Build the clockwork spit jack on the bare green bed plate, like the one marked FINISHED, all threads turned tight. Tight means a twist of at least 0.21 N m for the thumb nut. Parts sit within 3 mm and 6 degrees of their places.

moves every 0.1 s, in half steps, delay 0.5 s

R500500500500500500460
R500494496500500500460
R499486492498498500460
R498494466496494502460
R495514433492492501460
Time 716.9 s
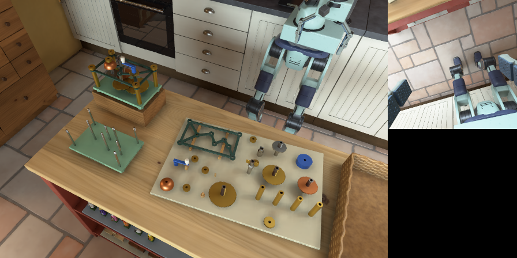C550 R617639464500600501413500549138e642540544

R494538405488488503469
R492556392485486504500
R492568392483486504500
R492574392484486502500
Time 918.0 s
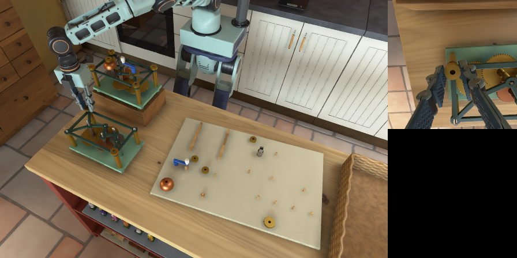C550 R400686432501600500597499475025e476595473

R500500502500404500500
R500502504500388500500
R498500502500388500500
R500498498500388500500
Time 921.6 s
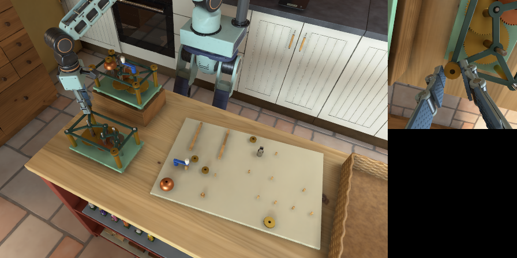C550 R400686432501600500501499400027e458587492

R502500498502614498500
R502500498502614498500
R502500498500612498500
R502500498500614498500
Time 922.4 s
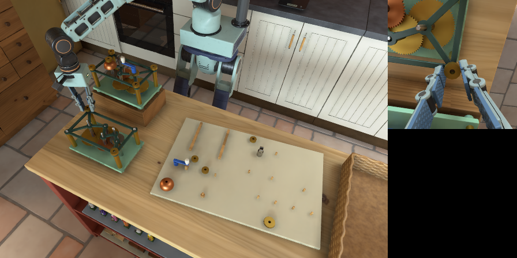C550 R400686432501600500404501527027e466588483

R502500498500614500500
R502500498500614500500e518510482
R502500496500614500500
R504500496500614500500
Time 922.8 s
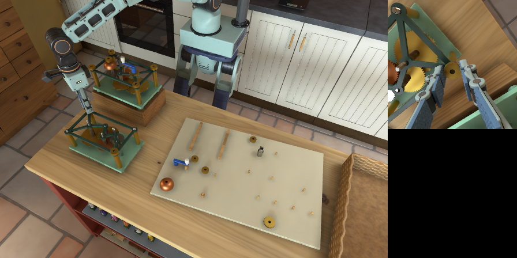C550 R400686432501600500448500585027e468590481

R504500496500614500500
R504500496500614498500
R504500496500616498500
R504500496500614498500
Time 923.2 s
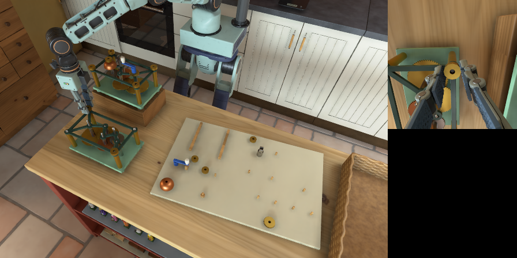C550 R400686432501600500532500595027e471591478

R504500496500604498500
R504500496500566498500e507512491
R504500496500522498500
hold
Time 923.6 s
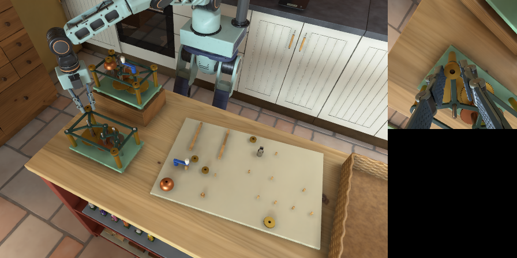C550 R400686432501600500597499525027e474594474

hold
R504500496498490498511
R504500496498476498500
R502500498500440500500
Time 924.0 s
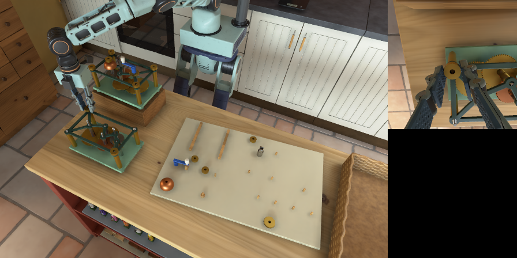C550 R400686432500600500597500475027e476596472

R498500502500406500500
R500500502500390500500
R498500502500390500500
R500500500498388500500
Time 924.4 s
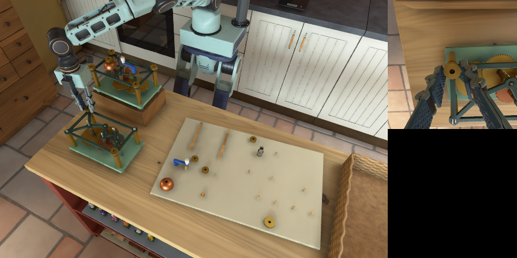C550 R401686431501600500598499483037e476596472

R498500502498388500500e491490513
R500500502500390500500
R500498500500388502500
R500498500500388502500
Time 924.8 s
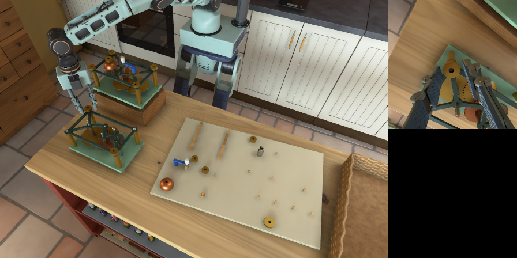C550 R401686431501600500587499548038e474594474

R500500502500388500500
R498500500500388500500
R498500500500386500500
R502500500500388500500
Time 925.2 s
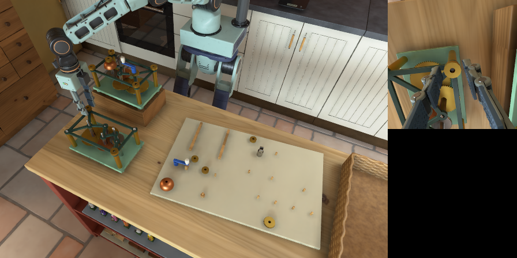C550 R400686432501600500521500598038e472592477

R500500500500388500500e489496511
R500500500500386500500
R500500500500388500500
R500500500500390500500
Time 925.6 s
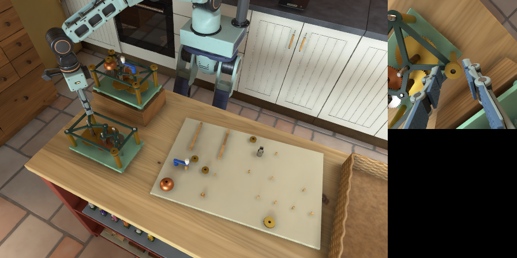C550 R400686432501600500431501572038e468589482

R500500500500390500500
R500500500500388500500
R500500500498386500500
R498500502498386500500
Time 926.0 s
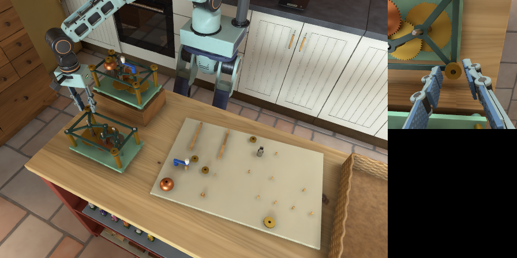C550 R400686432501600500400501505038e466588484

R500500502500388500500
R500500500500388500500
R500502500500396500500
R500502500500436500500
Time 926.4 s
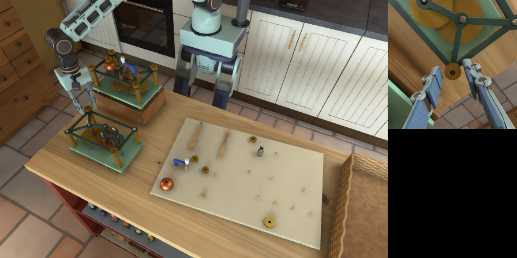C550 R400686431501600500439501421038e461587488

R500500500500478500500
hold
hold
R500500500500504500477
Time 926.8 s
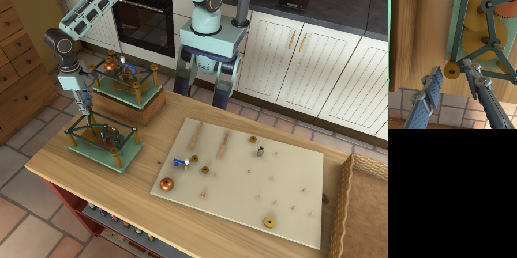C550 R400686432501600500509500400038e459588491

R500500500500512500500e509498495
R500500500500548500500
R502500498500588500500
R502500498500610500500
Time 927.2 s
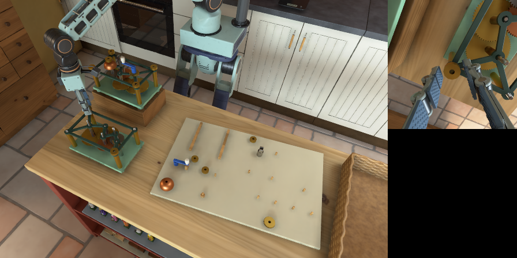C550 R400686432501600500527500404038e457588492

R502500498500612500500
R502500498500614500500
R502500498500614500500
R502500498500614500500
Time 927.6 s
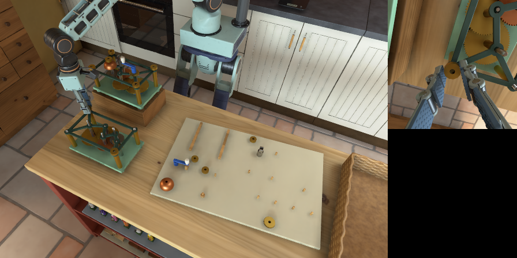C550 R400686432501600500490500400026e459588491

R502500498500614500500
R502500498500616498500
R502500498500614498500
R502500498500614498500e519510478
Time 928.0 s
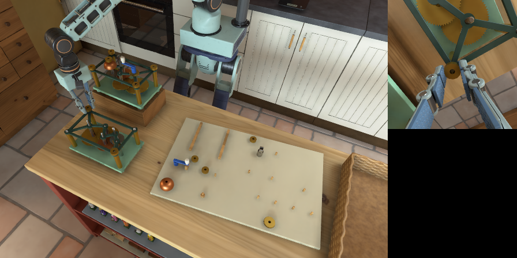C550 R400686432501600500418501443025e463587487

R502500496500614498500
R502500496500616498500
R502500496500614498500
R502500496500612498500
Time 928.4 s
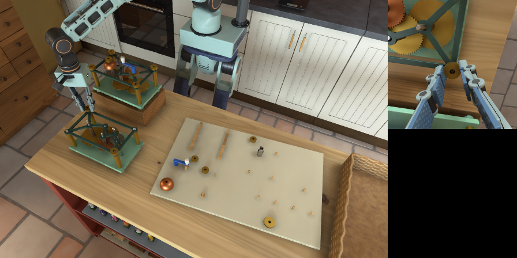C550 R400686432501600500401501515025e465588485

R502500496500614498500
R502500496500612498500
R502500496500612498500
R502500496500614500500
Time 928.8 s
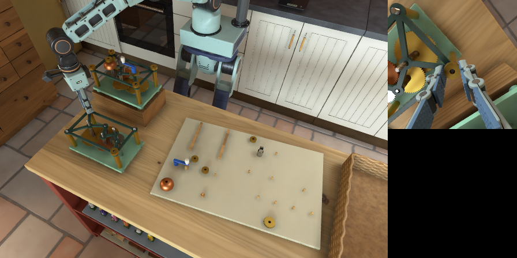C550 R400686432501600500458500591025e470590480

R502500496500614500500
R502500496500614498500
R502500496500614498500e514516483
R504500496500614498500
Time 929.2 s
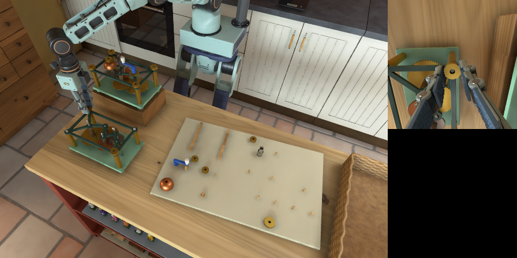C550 R400686432501600500532500595025e471592478

R504500496500604498500
R504500496500566498500
R504500496500524498513
R504500496500498500500
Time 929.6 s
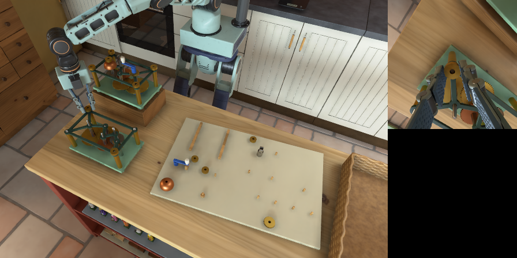C550 R400686432501600500593499536025e474594475

R504500498500480500500
R500500502500448500500
R498500504500418500500
R498500502500406500500
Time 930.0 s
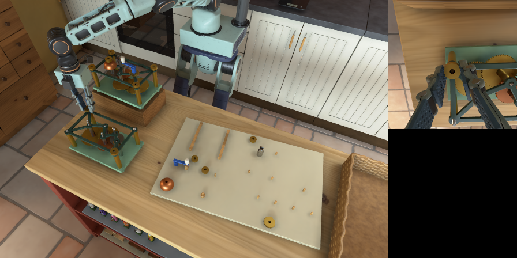C550 R400686432501600500597499477025e476596472

R498500500500402500500
R500500500500402500500e493494509
R500500500500404500500
R500500500500404500500
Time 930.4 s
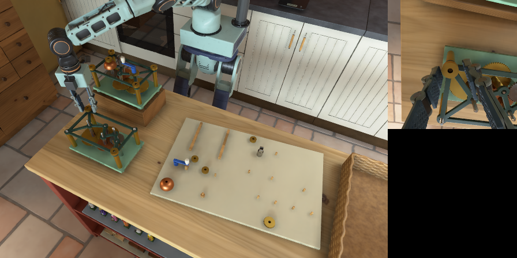C550 R401686432501600500599499513038e475595473

R498498500500408500500
R500500502500444500500
R500500500500482500477
R500500500500500500500
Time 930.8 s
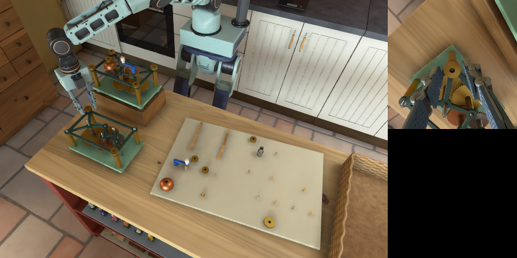C550 R400686432501600500571499571038e473593475

R500500500500512500500
R500500498498546500500
R500500498500574500500
R502500498500556500500
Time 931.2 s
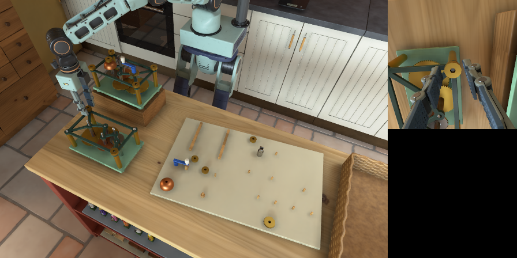C550 R400686432501600500525500597038e471592477

hold
R500500500500506500500
hold
hold
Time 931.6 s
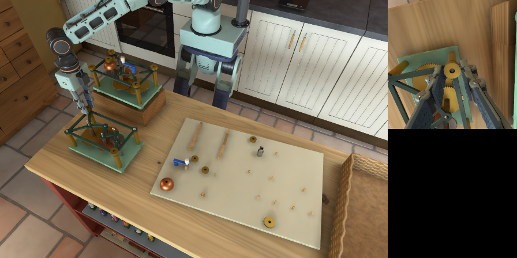C550 R400686432501600500552499585027e472592477

R500500500500502500510
hold
hold
hold
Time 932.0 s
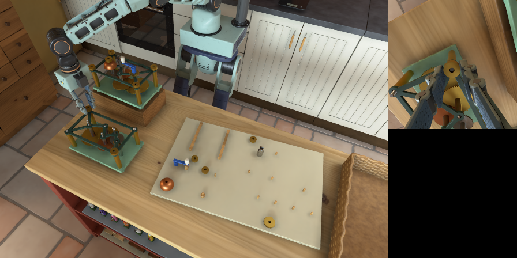C550 R401686432501600500560499580027e473592476

R500496500
R500478500
R504460498500496500505
R532452487498480500500
R561458473498462500500e545460497
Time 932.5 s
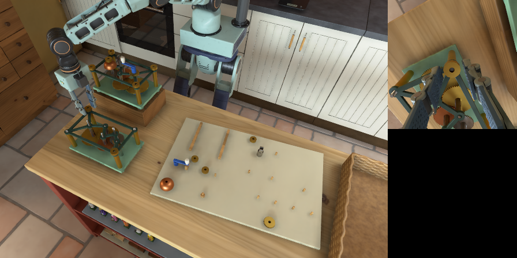C550 R401686432501600500560499580037e473592476

R589466459498444500500e559456494
R606476453498432500500
R612484450496426500500
R614490448496426500500
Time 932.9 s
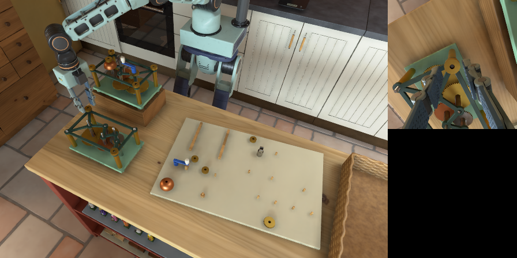C550 R401680431501600500558500582042e475588477

R612496448498428502500
R617502446496426502500
R616506448496426502500
R610508450496426502500
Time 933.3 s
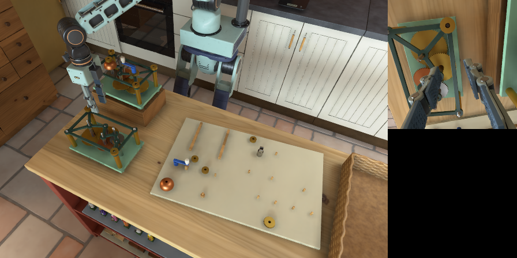C550 R422673422501600497516502599042e489577477

R612512448496426502500
R612516448496428504500
R612520448494428503500e538506488
R612524450494428503500
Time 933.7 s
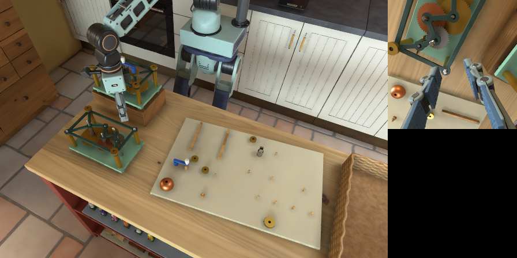C550 R447673410502600495460505592042e499572478

R612532450494428503500
R608538449493430505500
R604548449493432505500
R598558454495438506500
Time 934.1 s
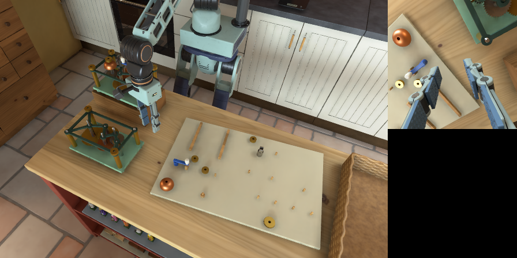C550 R472676398503600493417506555042e507572476

R583574461496446504500
R566584469496456504500
R538572482496474502500
R517552492496490500500
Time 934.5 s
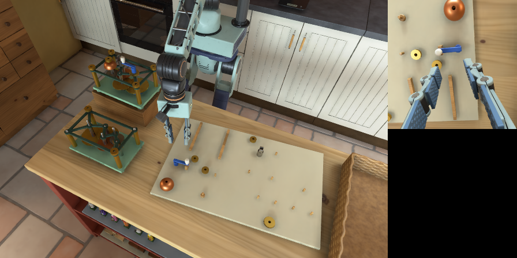C550 R493682388504600491401505510042e512576472

R502524498
R500508500
hold
hold
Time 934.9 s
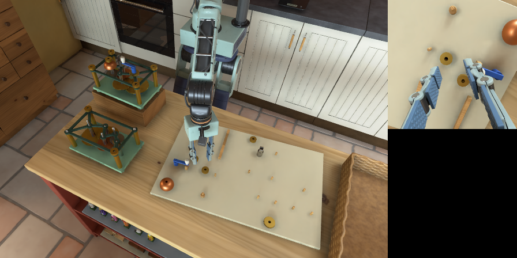C550 R512698380504599490405501468042e517588465

R500510500
R500522502500502500500
R500528500
R500526500
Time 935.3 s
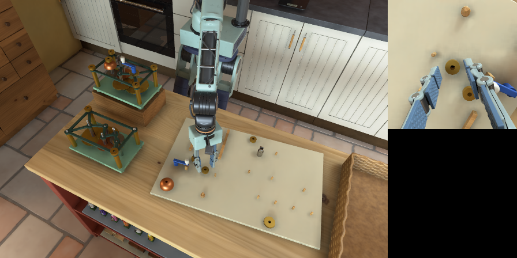C550 R514705378505599489407501464042e517591463

R500516500
hold
hold
R500500500500500500460
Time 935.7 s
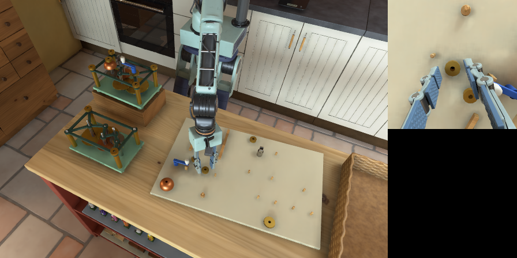C550 R514709379505599489406501465042e517593462

R500500500500500500460
R500500500500500500460
R500500500500500500465
hold
hold
